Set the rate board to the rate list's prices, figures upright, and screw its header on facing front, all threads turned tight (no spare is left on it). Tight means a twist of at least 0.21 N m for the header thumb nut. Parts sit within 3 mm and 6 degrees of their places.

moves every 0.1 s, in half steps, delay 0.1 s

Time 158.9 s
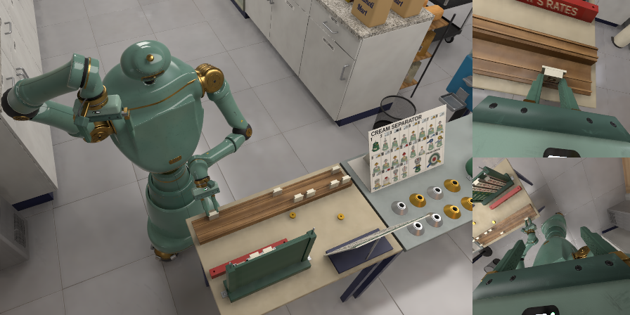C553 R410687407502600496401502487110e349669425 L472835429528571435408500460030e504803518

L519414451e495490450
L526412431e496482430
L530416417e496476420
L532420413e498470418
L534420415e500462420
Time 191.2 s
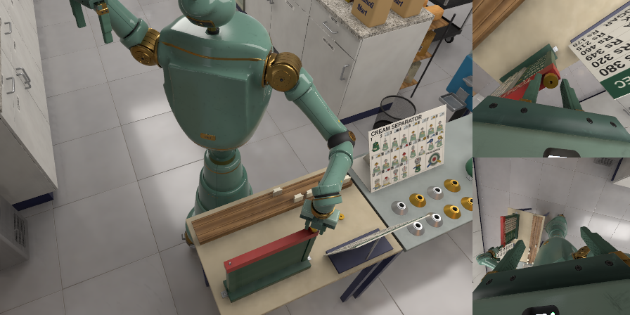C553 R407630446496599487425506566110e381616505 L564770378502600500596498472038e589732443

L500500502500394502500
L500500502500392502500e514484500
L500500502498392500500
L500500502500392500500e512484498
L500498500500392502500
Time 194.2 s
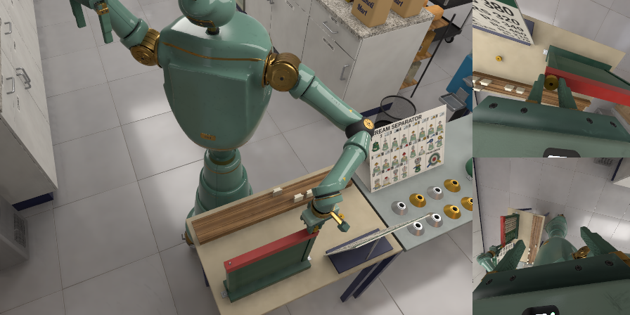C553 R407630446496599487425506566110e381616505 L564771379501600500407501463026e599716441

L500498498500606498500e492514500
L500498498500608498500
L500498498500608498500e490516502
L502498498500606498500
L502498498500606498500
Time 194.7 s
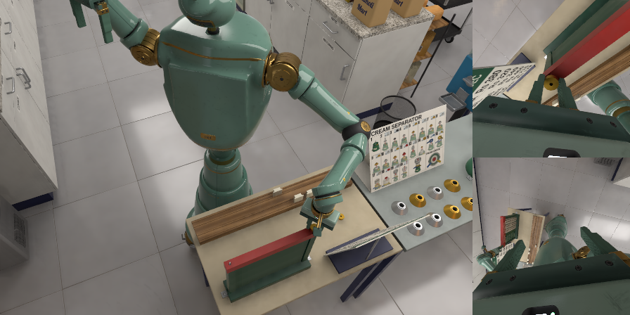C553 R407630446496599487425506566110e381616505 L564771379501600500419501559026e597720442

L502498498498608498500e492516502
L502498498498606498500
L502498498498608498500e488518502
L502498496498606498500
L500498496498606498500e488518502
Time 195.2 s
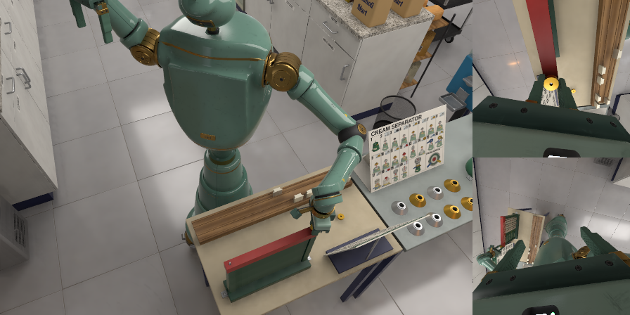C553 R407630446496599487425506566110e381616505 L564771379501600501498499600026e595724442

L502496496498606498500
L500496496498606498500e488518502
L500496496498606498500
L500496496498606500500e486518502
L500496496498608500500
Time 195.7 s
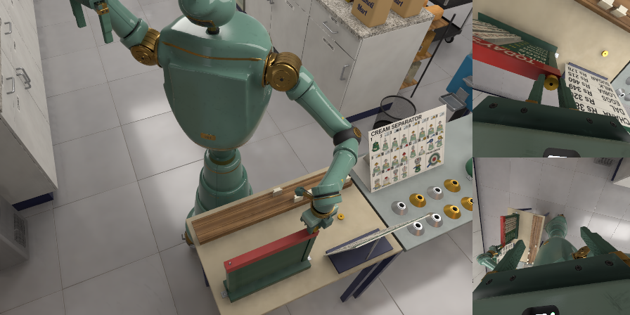C553 R407630446496599487425506566110e381616505 L564771379502600501589498546026e592728443

L500496494498608498500e484520500
L500496494500606498500
L500496494500608500500e482520500
L500496494498606500500
L500496494498598500500e480518503
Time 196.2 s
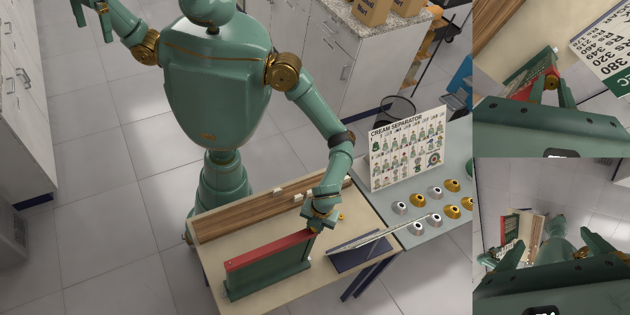C553 R407630446496599487425506566110e381616505 L564771379502600501585499447026e588733443

L500496494498560500500
L500496494498520500500
hold
hold
L500500498500500500500
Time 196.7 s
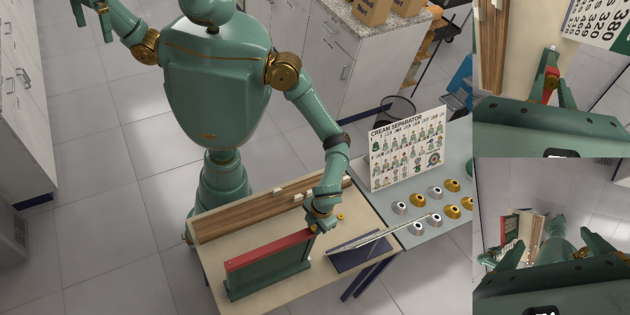C553 R407630446496599487425506566110e381616505 L564771379502600501551500414026e585735444

hold
hold
hold
L500500500500500500500
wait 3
L500500498500492500512
L500498496498452500500
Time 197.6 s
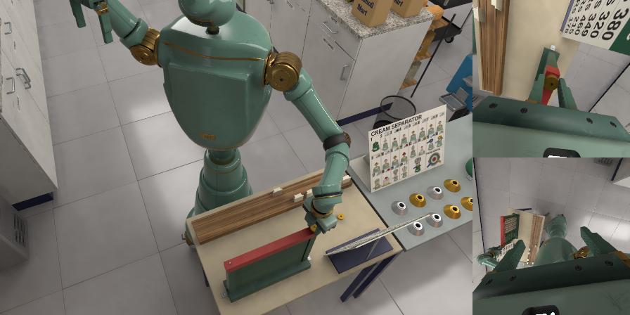C553 R407630446496599487425506566110e381616505 L564771379502600501551500414026e586735444

L500496496498412500500e514486498
L500496500498396500500
L500498502500394502500e516482500
L500500502500394502500
L500500500500392502500e514484498
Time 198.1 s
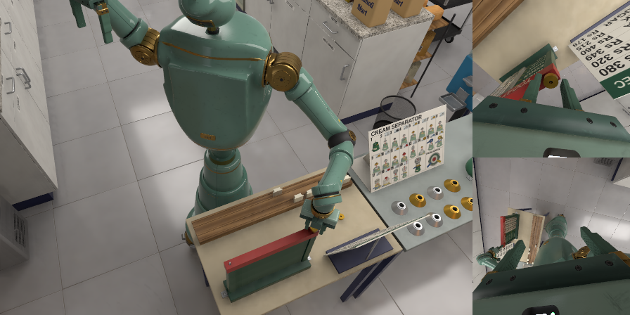C553 R407630446496599487425505566110e381616505 L564771379502600500593498462038e589732443

L500500500500394502500
L500498500500394500500e512484500
L500498502500394500500
L500498502498394500500e512486500
L498500502498394502500
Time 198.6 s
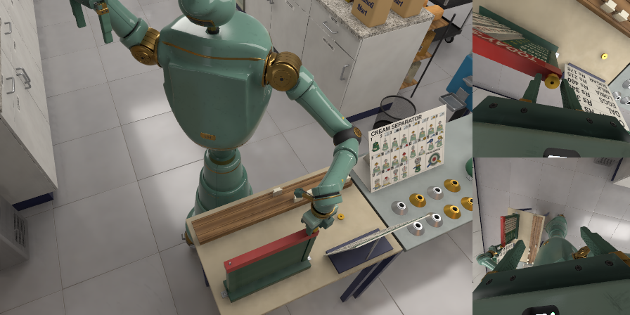C553 R407630446496599487425506566110e380616505 L564771379502600500574498567038e593726443

L500500500500394502500e510486498
L500498500500394502500
L500498500500396500500e508484498
L500500502500394500500
L500500500500394502500e508486498
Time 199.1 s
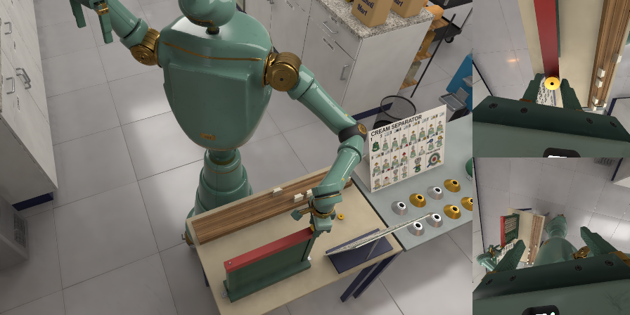C553 R407630446496599487425505566110e381616505 L564771379502600500482500598038e596722442

L500500500500392502500
L500498502500392502500e506488498
L502498502500392500500
L500500500500394500500
L500500500500394500500e506490498
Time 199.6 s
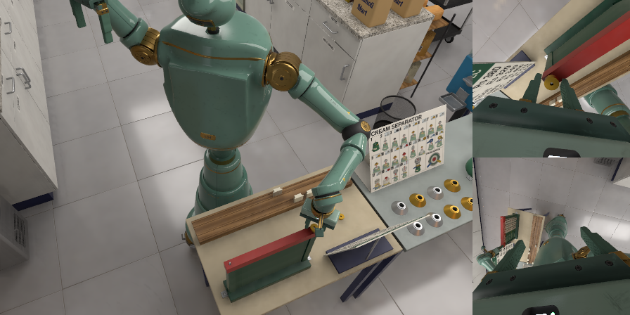C553 R407630446496599487425506566110e380616505 L564771379502600500406502535038e598718441

L500498502498394502500
L500498502498394502500
L500500500500394502500e502492498
L498500500500394502500
L498498500500394500500
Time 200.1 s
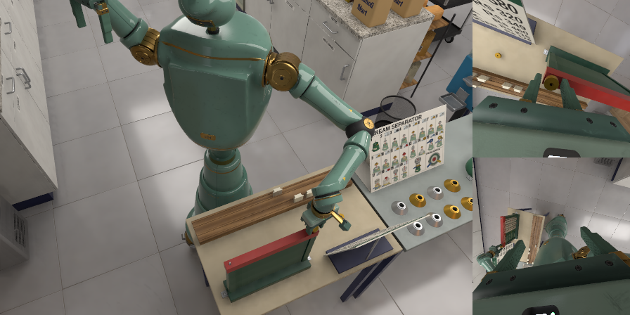C553 R407630446496599487425505566110e381616505 L564771379502600500421501439038e599715441

L500498502500392500500e504490498
L502500500498406500477
L500500500500486500500
L500498500500564500500
L500498500500600500500e496512504
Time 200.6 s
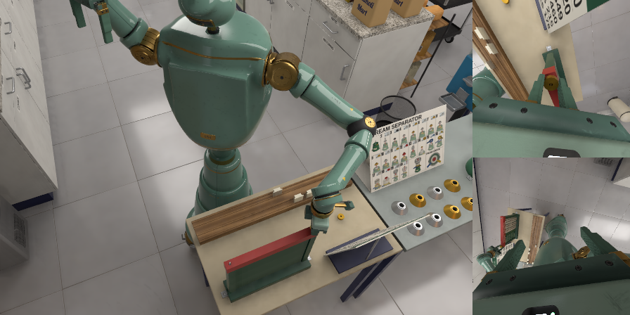C553 R407630446496599487425506566110e380616505 L564771379502600500481501402026e600713440

L500498500500608500500
L500498500500608500500
L500498500500608498500e494514500
L500498500500608498500
L500498500502606498500
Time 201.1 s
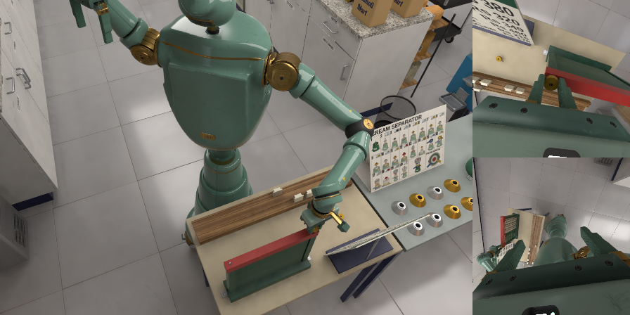C553 R407630446496599487425506566110e381616505 L564771379502600500407501463026e599716441

L500498500502606498500e492514500
L500496500500604498500
L502496500500606498500
L502496500500606498500e492516502
L502496500500608498500
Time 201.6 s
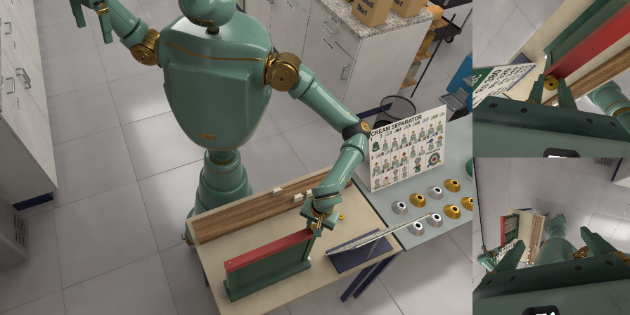C553 R407630446496599487425505566110e381616505 L564771379501600501419501559026e598719441

L502496498498608498500
L502496498498606498500e490514502
L502496498500606498500
L502496498498606498500e490516502
L502496496498608498500
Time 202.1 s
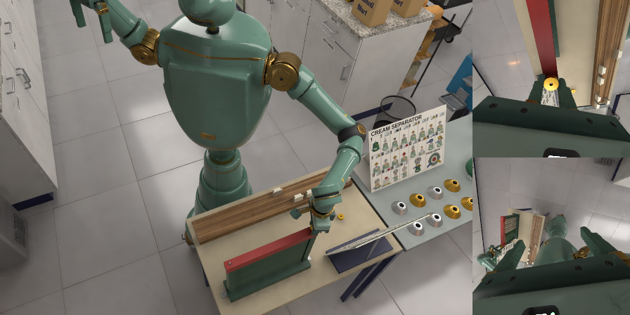C553 R407630446496599487425506566110e381616505 L564771379502600501498499600026e595723442

L502496496500608498500e488516502
L502496496500606498500
L502496496498608498500e488516500
L502496496498606498500
L502496494500606498500e486516500
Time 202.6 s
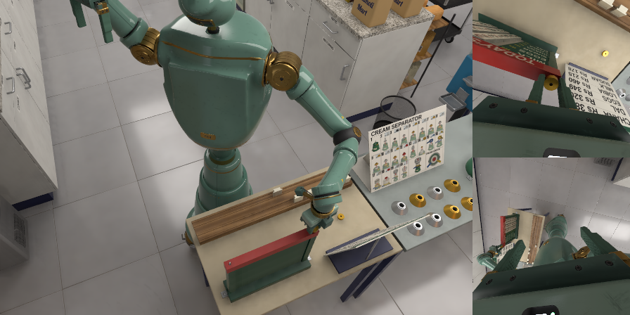C553 R407630446496599487425506566110e380616505 L564771379502600501589498545026e592728443

L500494494498606498500
L500494494498608498500e484518500
L500494494498608498500
L500494494498606498500e482520500
L500494494498600500500
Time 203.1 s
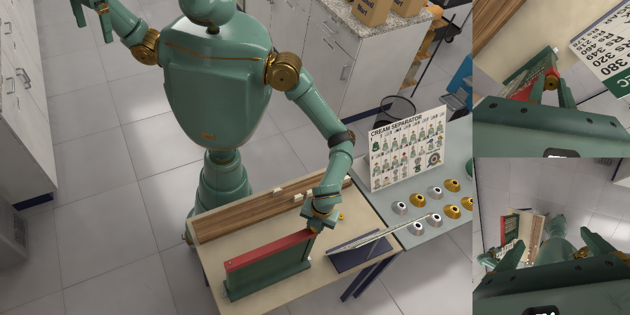C553 R407630446496599487425506566110e381616505 L564771379502600501590499457026e588732444

L498494494498562500500
hold
hold
hold
L498500498500500500500
hold
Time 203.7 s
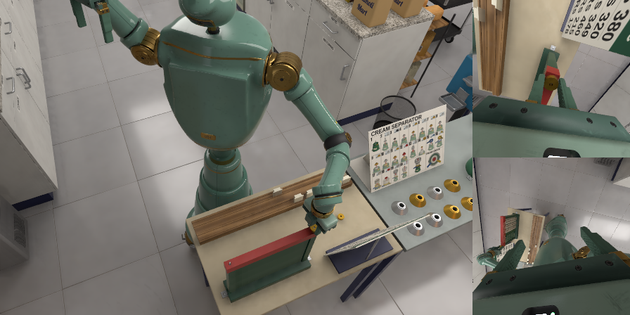C553 R407630446496599487425506566110e381616505 L564771379502600501551500414026e586735444

hold
hold
L500500500500500500500
hold
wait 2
L500500498500490500512
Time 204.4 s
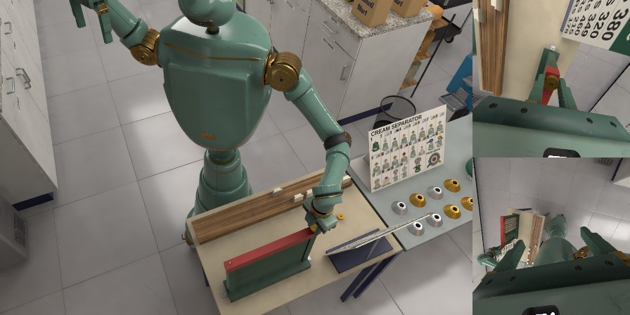C553 R407630446496599487425506566110e381616505 L564771379502600501550500414026e586735444

L498498496498452500500
L498496496498412500500e512486496
R500500500 L498496498498396502500
L500498500498394502500e516482498
L500498502500394502500
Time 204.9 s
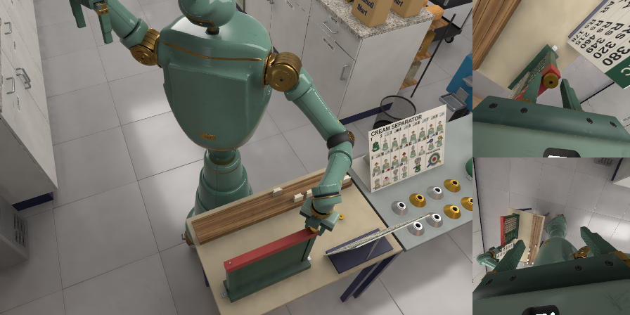C553 R407630446496599487425505566110e381616505 L564771378502600500588498453038e589732443

L500498502500392502500e514482498
L500500500500392502500
R500500500 L500500502500392500500e510486498
L500498502500392500500
L500498500500396502500e510484498
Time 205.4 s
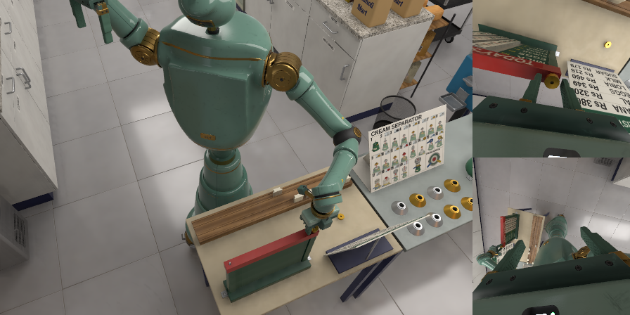C553 R407630446496599487425506566110e381616505 L564771379502600500586498551038e593727443

L500500500500394502500
L500500502500392500500e510486498
L500498500500392500500
L500498500500394502500e508486498
L500500502498392502500
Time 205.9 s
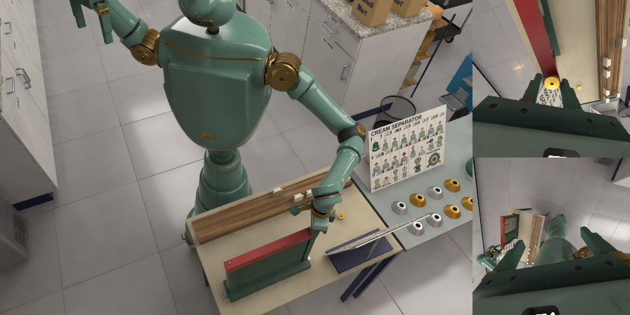C553 R407630446496599487425506566110e381616505 L564771379502600500512499599038e595723442

L500500502500392500500
L500500502500392500500e506488496
L502498500500394502500
L500500500500394502500
L500498500500394500500e504490498
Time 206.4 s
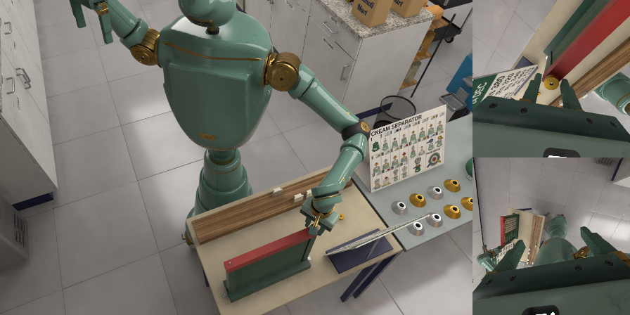C553 R407630446496599487425506566110e381616505 L564771379502600500422502562038e598719441

L500498502500392500500
L500500502498394502500
L500500500498394500500e506490500
L500500500500394500500
L498498500500394502500
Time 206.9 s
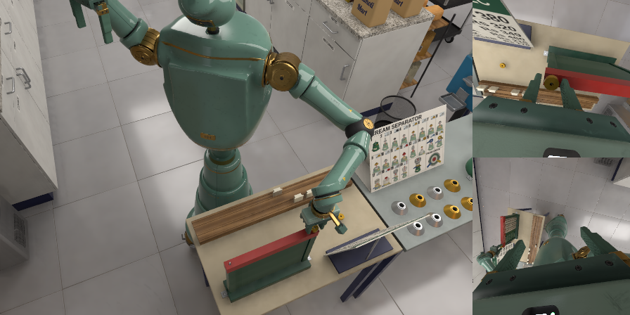C553 R407630446496599487425506566110e381616505 L564771379502600500410502456038e599715441

L500498502500394502500e504490500
L500498502498392500500
L500500500498408500477
L500500500500484500500
L500500500500566500500e498510502
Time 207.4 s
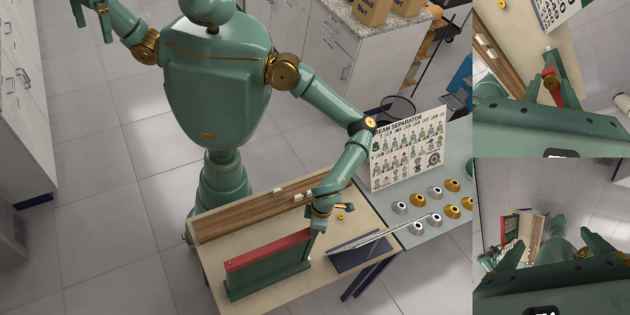C553 R407630446496599487425506566110e380616505 L564771379502600500486500401028e600712440

L500500500500600500500
L500500500502608500500
L500500500502608500500e492514502
L500498500500608500500
L500498500500608498500
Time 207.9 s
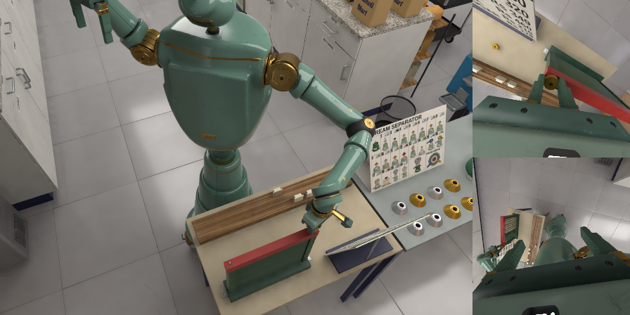C553 R407630446496599487425506566110e381616505 L564771379502600500417501444027e599715441

L500498500500606498500e494516502
L500498500500606498500
L500498500500608498500
L500498500500608498500e492514500
L502498500500606498500
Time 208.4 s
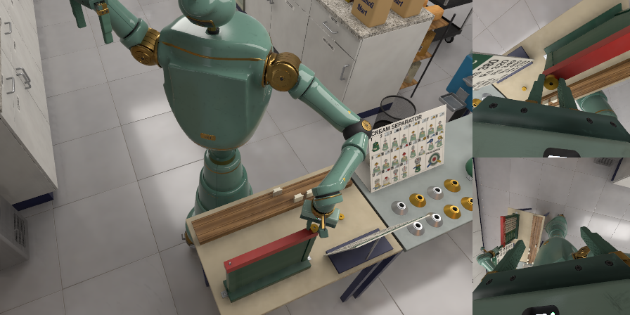C553 R407630446496599487425505566110e381616505 L564771379501600500409501542027e598718441

L502498500500606498500
L502498498500606498500e490516502
L502498498498606498500
L502498498498606498500e490516502
L502498498498606498500
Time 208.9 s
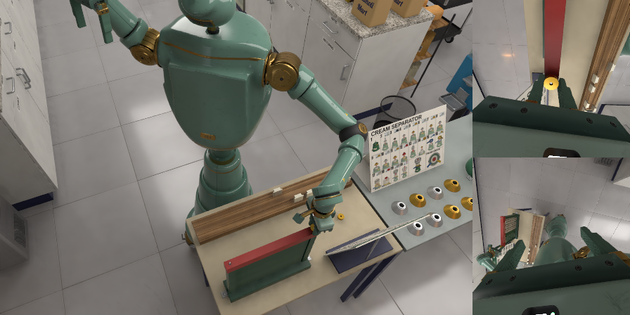C553 R407630446496599487425506566110e380616505 L564771379501600501488499599027e596722442

L502498496498608498500e490516502
L502498496498606498500
L502496496498606498500e488518502
L502496496498606498500
L502496496498606498500
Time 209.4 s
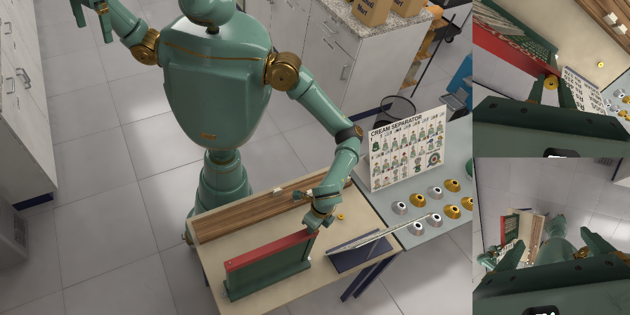C553 R407630446496599487425506566110e381616505 L564771379501600501578498562027e593727443

L502496494498608498500e484520502
L500496494498608498500
L500496494498608498500
L500496494498606498500e484520502
L500496494498606500500
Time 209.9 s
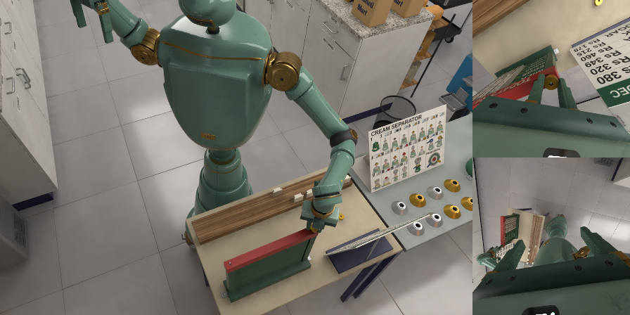C553 R407630446496599487425506566110e381616505 L564771379502600501594499465027e590731443

L500496494498598500500
L498496494498562500500e486512500
L498496494498522500500
hold
hold
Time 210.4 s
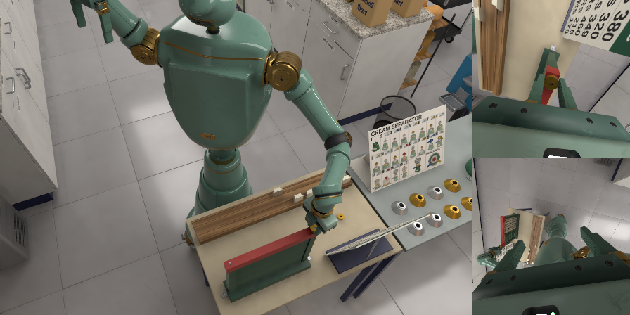C553 R407630446496599487425506566110e380616505 L564771379502600501551500414027e586734444

L498500498500500500500
hold
hold
hold
L500500500500500500500
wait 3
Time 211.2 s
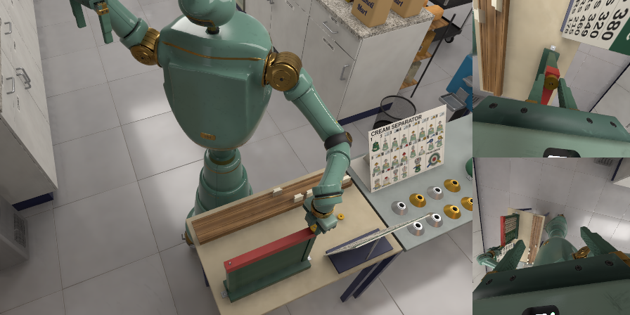C553 R407630446496599487425506566110e380616505 L564771379502600501550500413027e587734444

L498500498498490500511
L498498496498452500500
L498496496498412500500e512486496
L500496498498396502500
L500498500498392502500e514484500
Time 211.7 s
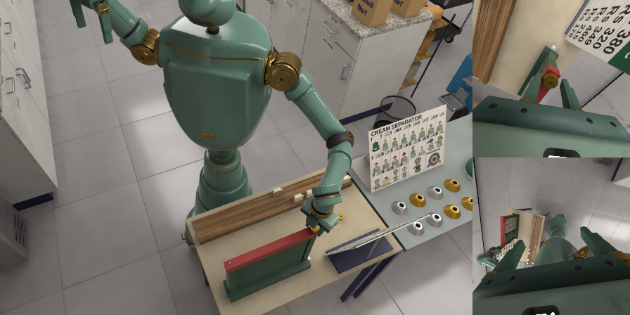C553 R407630446496599487425506566110e380616505 L564771379502600500577499436038e588733443

L500500502500394502500
L500500502500394502500e514484498
L500500500500392500500
L500498500500394500500e512484498
L500498500500392502500
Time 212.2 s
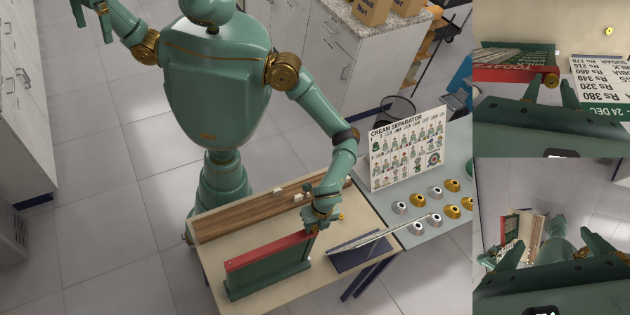C553 R407630446496599487425506566110e381616505 L564771379502600500598498522038e592728443

L500500502500392502500e510486500
L500498502500394500500
L500500502500396500500e510486498
L500498500498392502500
L500500500500394502500e508486498
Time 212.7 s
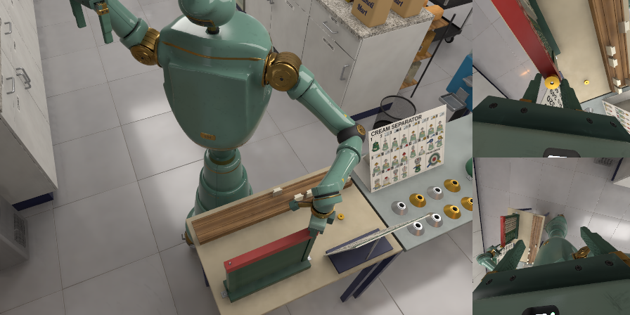C553 R407630446496599487425506566110e380616505 L564771379502600500522499598038e595724442

L500498500500392500500
L500500502500394500500e506486498
L500500502500394502500
L500500502500392502500e506488498
L500498500500392500500
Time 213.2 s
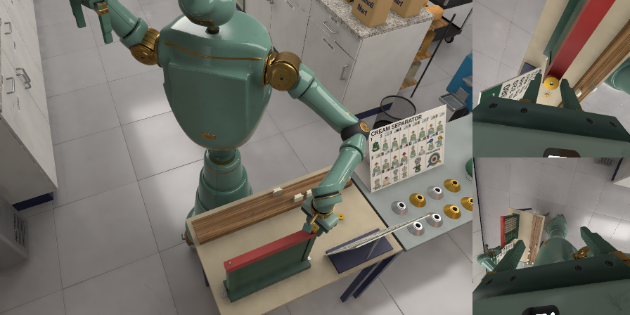C553 R407630446496599487425506566110e380616505 L564771379502600500436501577038e597719442

L500498500500394500500e506488498
L502498500498392502500
L500500502498394502500
L500500502500394500500e504492498
L500498500500394500500
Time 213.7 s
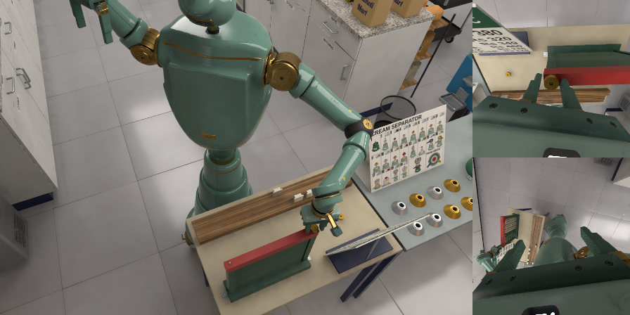C553 R407630446496599487425506566110e380616505 L564771379502600500403502475038e599715441

L498498500500394502500
L500500500500394502500e504490500
L500500500498394500500
L500500502498408500477
L500498502500484500500
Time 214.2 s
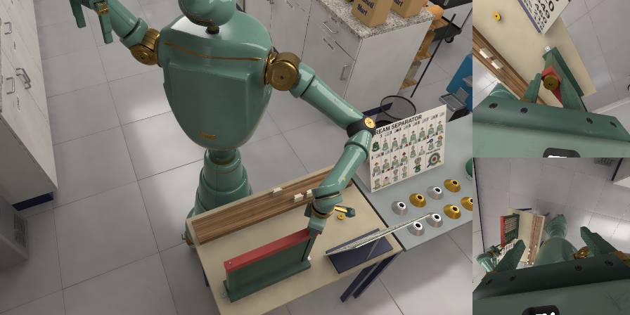C553 R407630446496599487425506566110e380616505 L564771379502600500470501405038e600713440

L500498500500564500500e496512502
L500498500500602500500
L500498500500608500500
L500498500502608500500
L500498500502608500500e492516500
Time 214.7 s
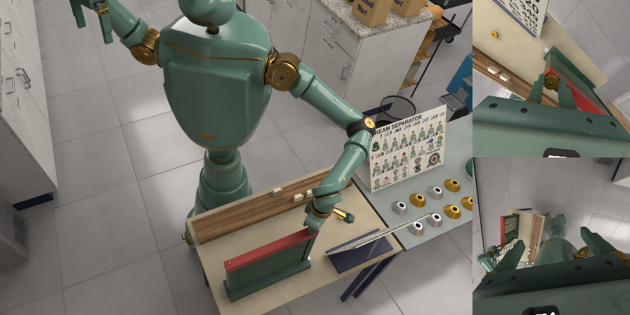C553 R407630446496599487425506566110e380616505 L564771379502600500430501428026e600714441

L500498500500606498500
L500498500500606498500
L500498500500606498500e492514500
L500498500500604498500
L502498500500606498500
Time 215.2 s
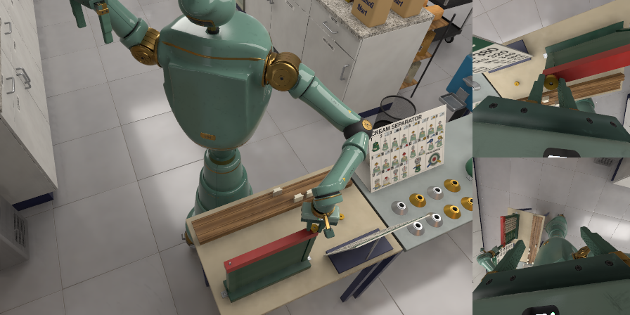C553 R407630446496599487425506566110e380616505 L564771379501600500401501512026e598718441

L502498500500606498500e492514500
L502498500500606498500
L502498498500608498500
L502496498498608498500e490516502
L502496498498606498500
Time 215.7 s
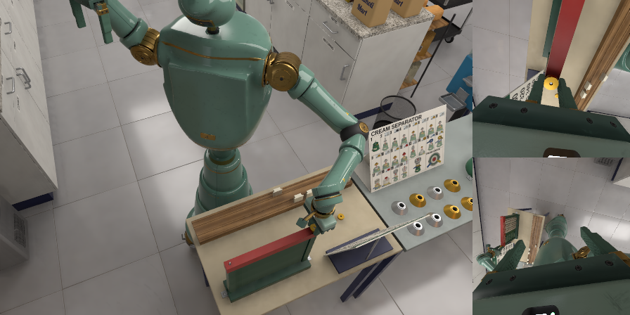C553 R407630446496599487425506566110e380616505 L564771379501600501468500595026e596721442

L502496498498608498500
L502496496498608498500e490518502
L502496496498606498500
L502496496498606498500e488518502
L502496496498606498500
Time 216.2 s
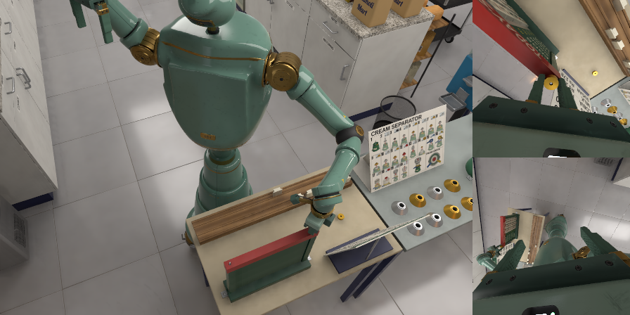C553 R407630446496599487425506566110e381616505 L564771379501600501564498576026e594725442

L502496494498606498500
L500496496498606500500e486518502
L500496496498604500500
L500500500500496500500
Le506492498
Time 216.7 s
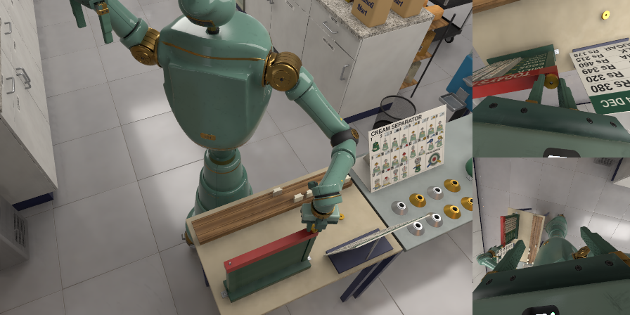C553 R407630446496599487425506566110e381616505 L564771379502600501599498489026e591730443

hold
hold
hold
L500500502500506500500
L500500502500514500500
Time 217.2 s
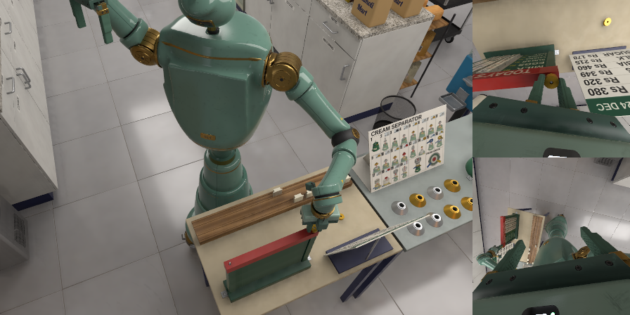C553 R407630446496599487425506566110e381616505 L564771379502600501600498508026e591729443

L500500502500518500500
L500500502500520500500
L500500502500522500500
L500500500500520500500
L500500500500514500500
